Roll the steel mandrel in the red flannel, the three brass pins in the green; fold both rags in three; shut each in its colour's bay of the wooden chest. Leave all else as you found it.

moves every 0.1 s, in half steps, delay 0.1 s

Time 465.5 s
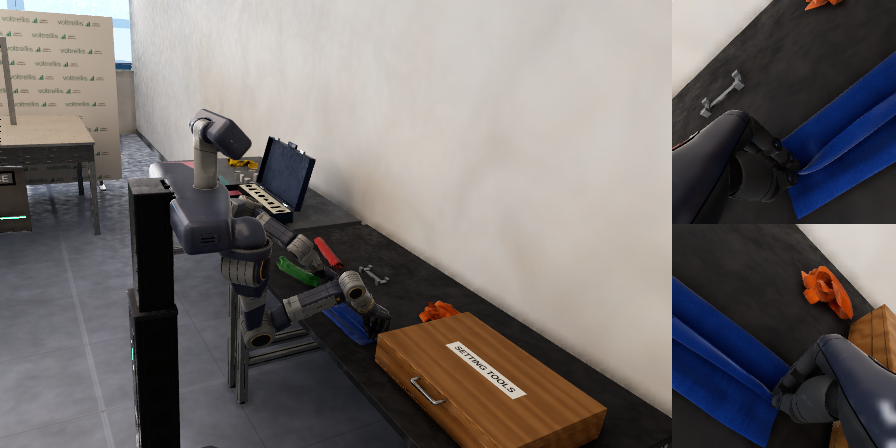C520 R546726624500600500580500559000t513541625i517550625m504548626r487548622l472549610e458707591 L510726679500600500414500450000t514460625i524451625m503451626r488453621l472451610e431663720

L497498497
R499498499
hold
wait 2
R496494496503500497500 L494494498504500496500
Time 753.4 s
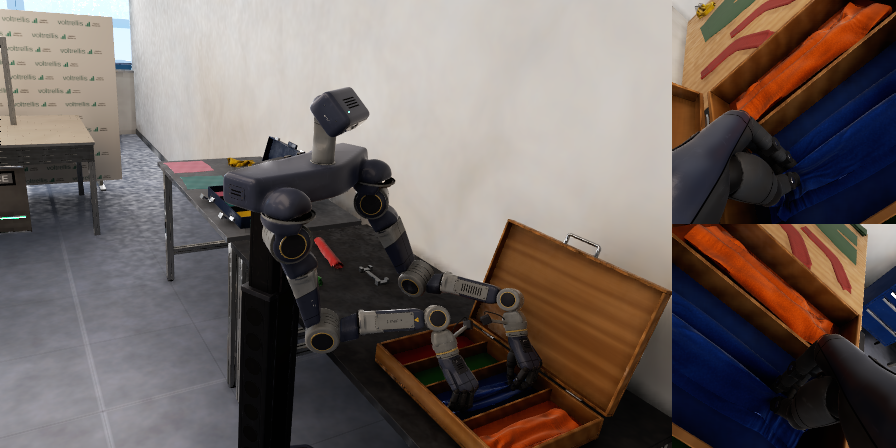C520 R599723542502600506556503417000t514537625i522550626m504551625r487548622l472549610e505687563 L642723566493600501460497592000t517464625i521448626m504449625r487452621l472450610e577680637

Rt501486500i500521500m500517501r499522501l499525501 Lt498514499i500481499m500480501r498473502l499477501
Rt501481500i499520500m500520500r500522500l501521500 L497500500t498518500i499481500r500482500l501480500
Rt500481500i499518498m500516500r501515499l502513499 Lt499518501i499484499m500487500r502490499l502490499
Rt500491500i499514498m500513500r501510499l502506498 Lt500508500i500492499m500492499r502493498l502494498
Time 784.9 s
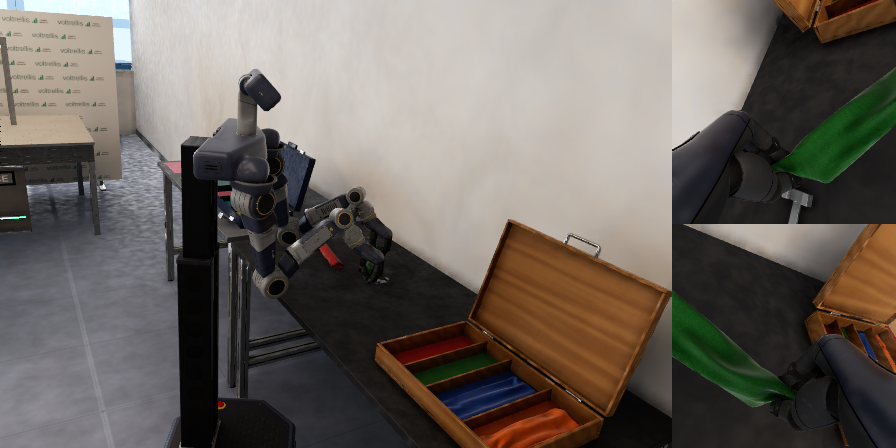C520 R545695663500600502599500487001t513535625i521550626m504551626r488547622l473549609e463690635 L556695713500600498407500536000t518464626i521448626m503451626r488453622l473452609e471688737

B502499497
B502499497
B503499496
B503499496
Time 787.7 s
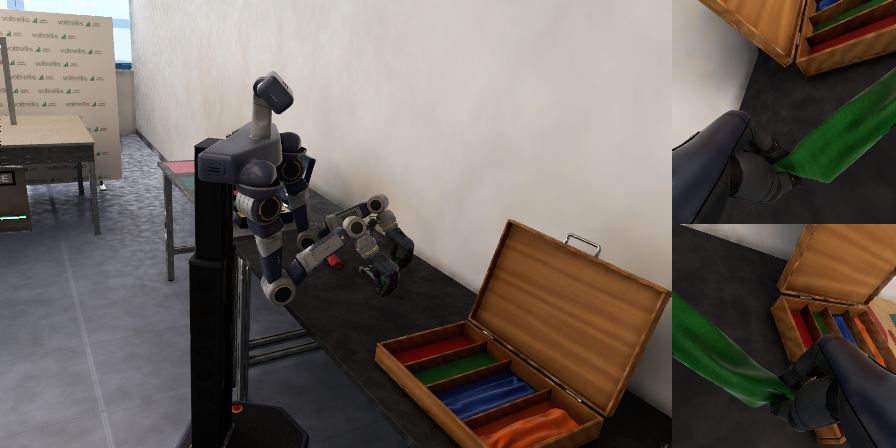C520 R555695642501600502597500474001t513535625i521550626m504551626r488547622l473549609e470690625 L573695689500600499412500548000t518464626i521448626m503451626r488453622l473452609e491688725

B504498494
B504498495
B503499495
B503499495
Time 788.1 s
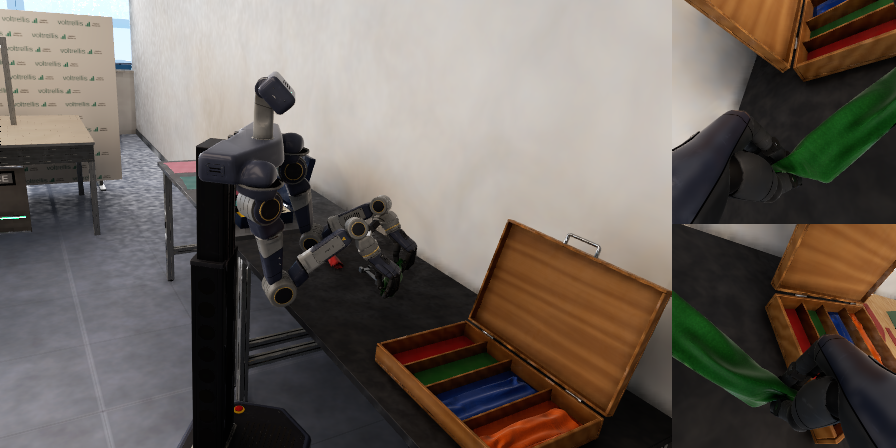C520 R556695639501600502596500473001t513535625i521550626m504551626r488547622l473549609e471690623 L575695686500600499413500550000t518464626i521448626m503451626r488453622l473452609e494688723

B503499496
B502499497
B502499497
B502499497
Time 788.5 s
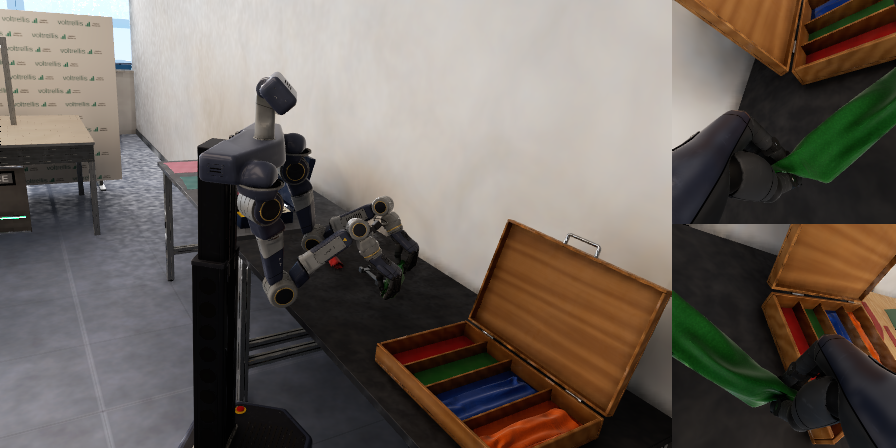C520 R557695637501600502596500472001t513535625i521550626m504551626r488547622l473549609e471690622 L576695684500600499414500551000t518464626i521448626m503451626r488453622l473452609e496688722

B502499497
hold
B501500499
hold
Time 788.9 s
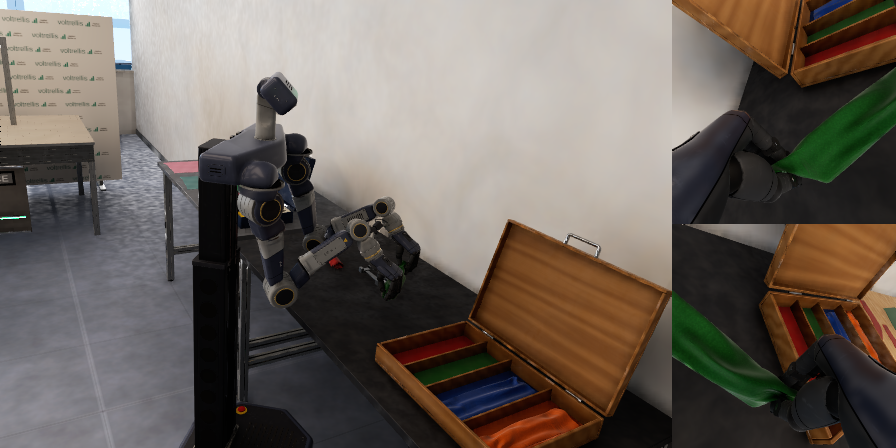C520 R557695636501600502596500471001t513535625i521550626m504551626r488547622l473549609e471690622 L577695683500600499414500551000t518464626i521448626m503451626r488453622l473452609e497688721

B501500498
B505497491
B514493478
B524489463
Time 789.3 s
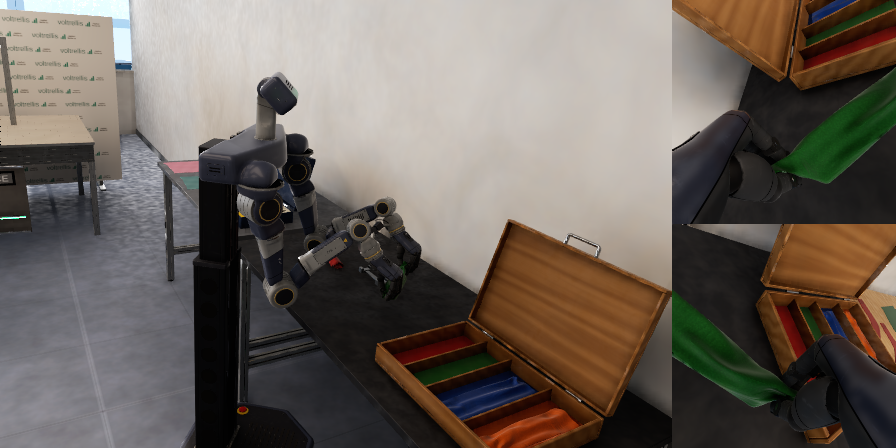C520 R558695632501600501595499468001t513535625i521550626m504551626r488547622l473549609e473690619 L579695678500600498416501554000t518464626i521448626m503451626r488453622l473452609e501688718

B532485449
B539481439
B543479434
B543478432
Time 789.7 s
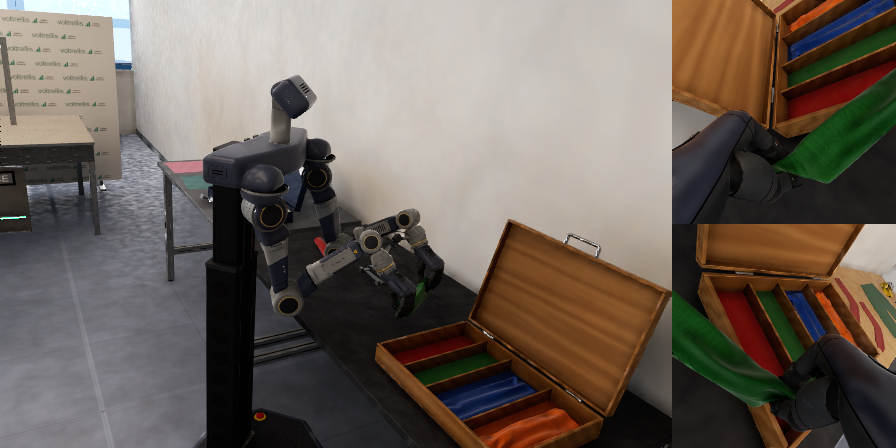C520 R566695600501600501588500452001t512535625i521550626m504551626r488547622l473549609e479690604 L595696642499600499427500568000t519464626i521448626m503451626r488453622l473452609e525688696

B541479433
B538481439
B533484449
B525488461
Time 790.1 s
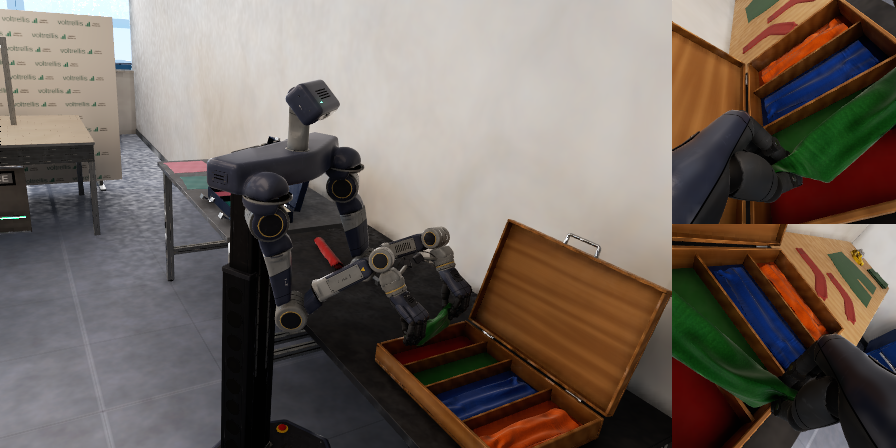C520 R567695567501600501577500436001t512535625i521550625m504552626r488547622l473549609e482690587 L603695602499600499441500580000t519464626i521448626m503452626r488453622l473452609e544688669

B515493475
hold
hold
hold
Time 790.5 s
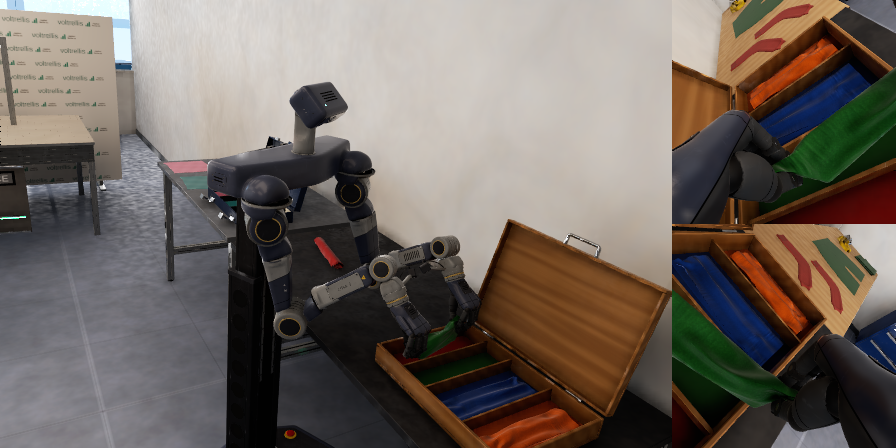C520 R566695559502600501574500433001t512535625i521550625m504552626r488547622l473549609e482690583 L603695593499600499444500583000t519464626i521448626m503452626r488453622l473452609e548688662

hold
hold
hold
hold
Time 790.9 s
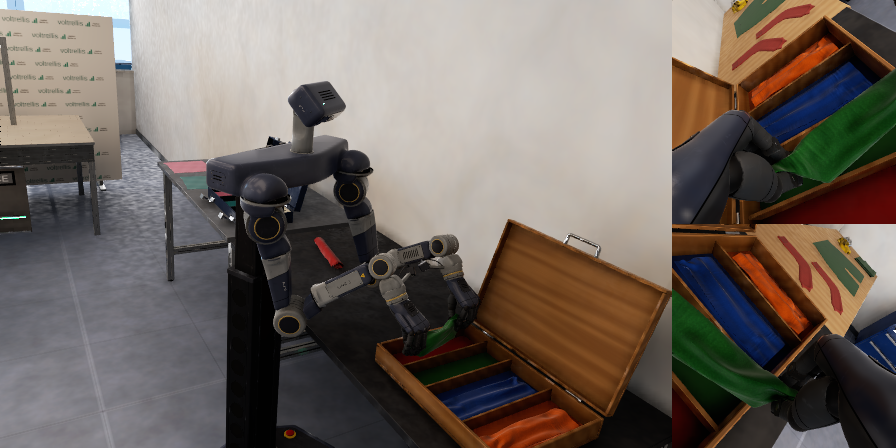C520 R566695560501600501574500433001t512535625i521550625m504552626r488547622l473549609e483690583 L604695593499600499444500583000t519464626i521448626m503452626r488453622l473452609e548688662

hold
hold
hold
R497500500 L497498500
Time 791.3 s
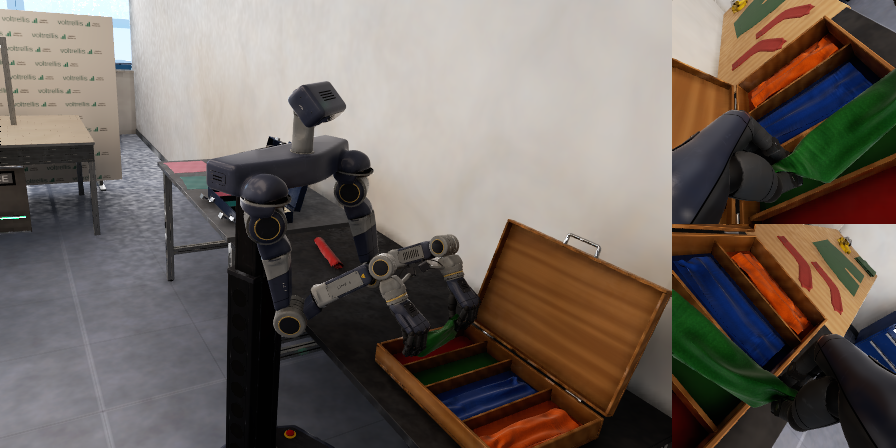C520 R566695560501600501574500433001t512535625i521550625m504552626r488547622l473549609e483690583 L604695594499600499444500583000t519464626i521448626m503452626r488453622l473452609e548688662

R499500499
hold
hold
hold
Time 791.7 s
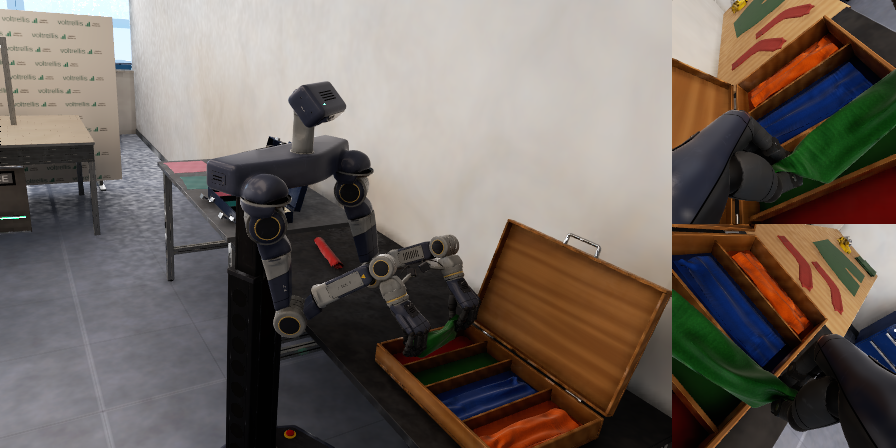C520 R566696560501600501574500433001t512535625i521550625m504552626r488547622l473549609e483690583 L604695593499600499444500583000t519464626i521448626m503452626r488453622l473452609e548688662

R503496505500502500500 L506498502500502500500
R509496511501506501500 L517498505501506501500
R515498519503510503500 L529498507503510503500
R520500523504512504500 L536500508503512503500
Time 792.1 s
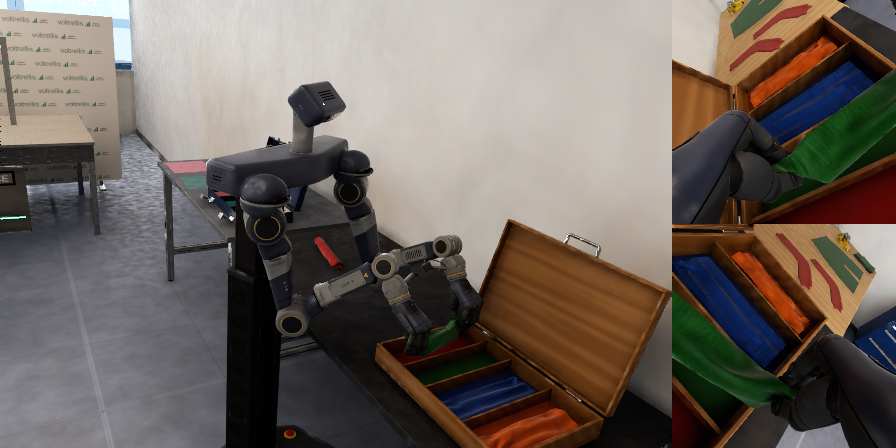C520 R569696562500600502571501430001t512535625i521550625m504552626r488547622l473549609e486689584 L607696594498600500448499585000t519464626i521448626m503452626r488453622l473452609e551687662

R521502524506512502500 L537500509503512503500
R523502523504512501500 L537502509506512502500
R523504526504512504500 L539504508506512502500
R524508527507512504500 L540506506507512504500
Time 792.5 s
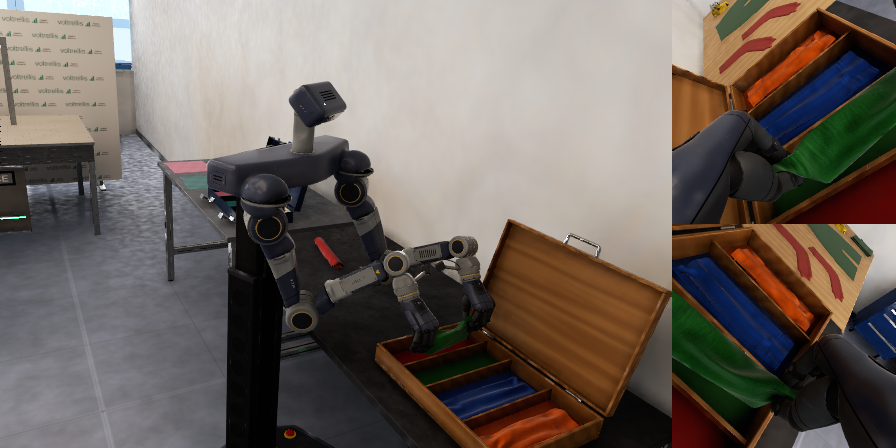C520 R574697568498600506564506424001t512535625i521550625m504552626r488547622l473549609e492686587 L616697596496600504456494590000t519464626i521448626m503452625r488453622l473452609e559683661

R524512527507512504500 L540510506507512504500
R523516526507512504500 L536514505507512504500
R517518517509510505500 L526516504507510504500
R509520508510508504500 L514518502507508504500
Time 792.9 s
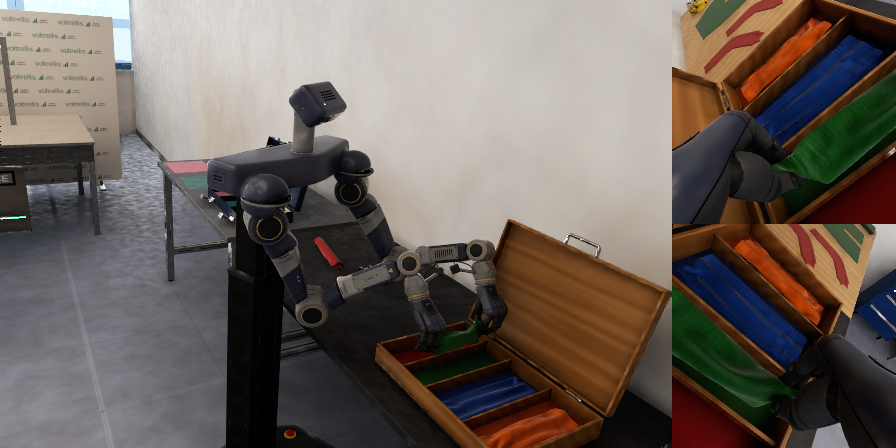C520 R580701573495599512557512419001t512535625i521550625m504552626r488547622l473549609e497683589 L624701597492599511464487593000t520464626i521448626m503452625r488453622l473452609e566678660

R501526501510504504500 L504524498509504505500
R499530499510502504500 L500530497510502504500
R497536497512500505500 L499536499510500504500
R497538497512500505500 L500536500509500505500
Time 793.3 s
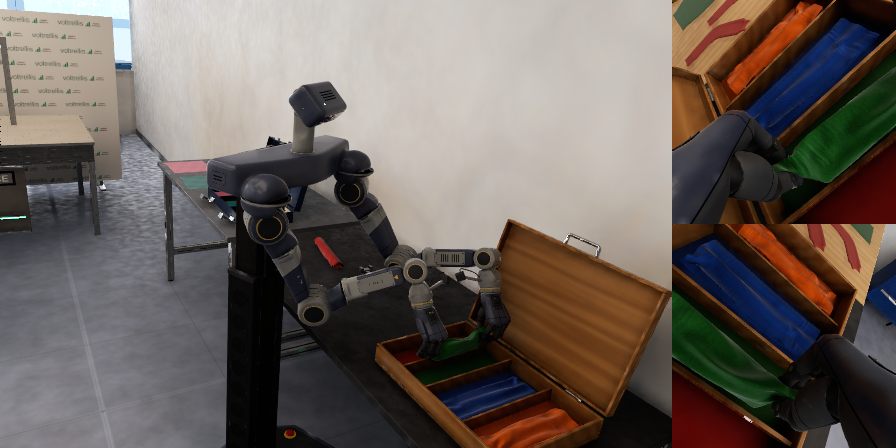C520 R581708574492598520555521419001t511535625i521550625m504552626r488547622l473549609e498683589 L625708597489598518467479592000t520464626i521448626m503452625r488453622l473452609e568677659

R497534497507500504500 L500532500507500504500
R496526499506500502500 L497522500504500501500
R496512499 L497510500503500500500
R494502498
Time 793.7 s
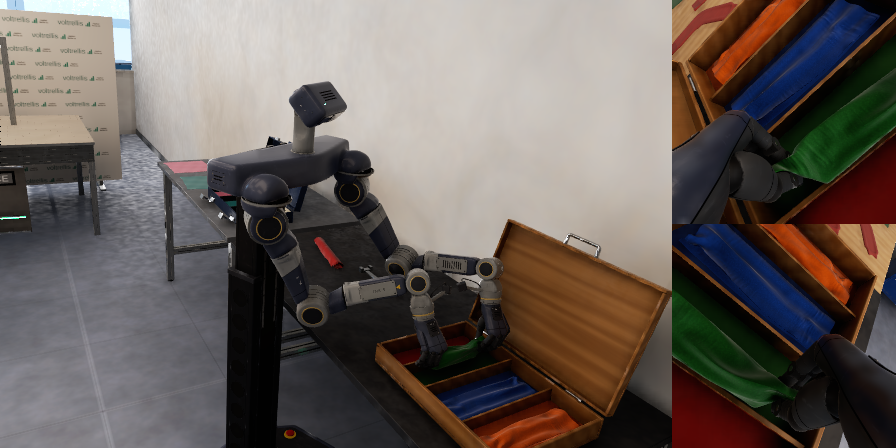C520 R581714574490597524554526420001t511535625i521550625m504552626r488547622l473549609e497684588 L625714597487597522467475591000t520464626i521448626m503452625r488453622l473452609e568676658

hold
hold
hold
hold
R497500497 L497498500
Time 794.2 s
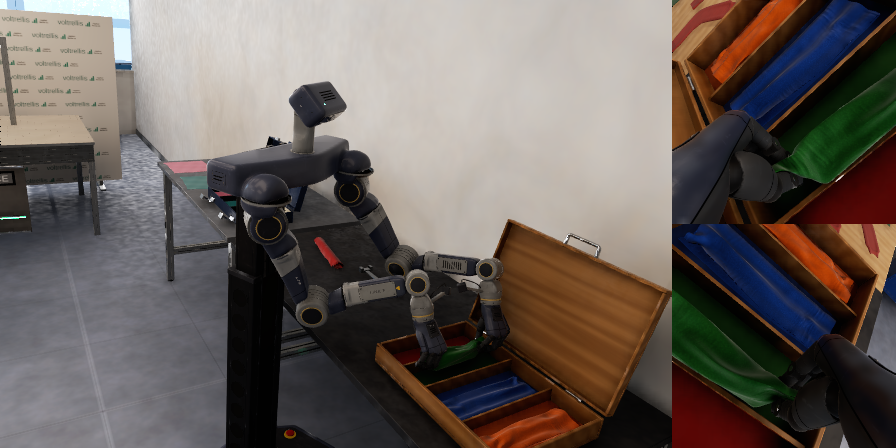C520 R581714574490597524554526420001t511535625i521550625m504552626r488547622l473549609e497684588 L625714597487597522467475591000t520464626i521448626m503452625r488453622l473452609e568676658

R496502496 L497502497
R497504495 L498506496
R497506495 L498506496
R498506496 L500506494
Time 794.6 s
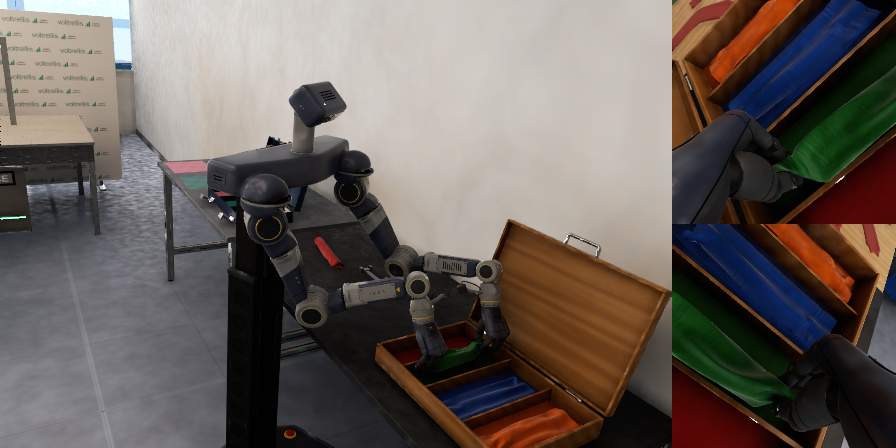C520 R581716573490597524554526420001t511535625i521550625m504552626r488547622l473549609e497684588 L626716597487597522467475591000t520464626i521448626m503452625r488453622l473452609e568676657

R500506494497498500500 L500506494499500499500
R500506494 L501504496
R498506496497500497500 L501504496496500499500
R500506494 L500504494
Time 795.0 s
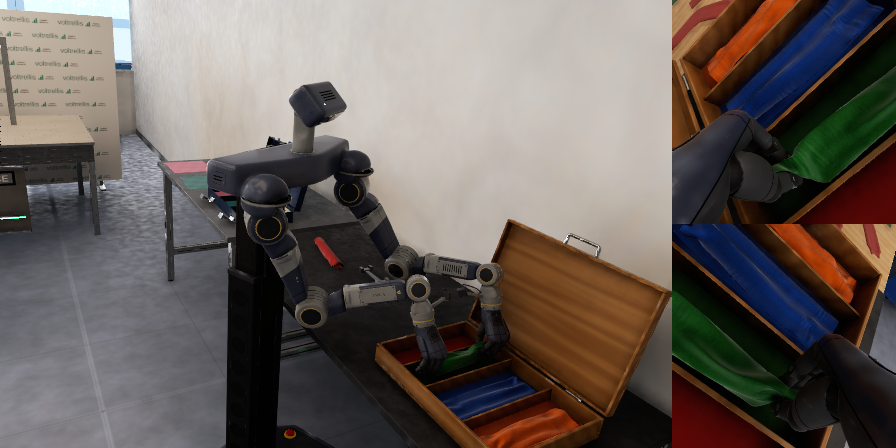C520 R582718572490597522554524420001t511535625i521550625m504552626r488547622l473549609e496684588 L626718595487597520467477591000t520464626i521448626m503452625r488453622l473452609e568677657

R500506494497500497500 L498506496497500497500
R500504494494500498500 L500506494496502496500
R500504494491500495500 L501504496491500495500
R498504496490500494500 L501504496488500495500
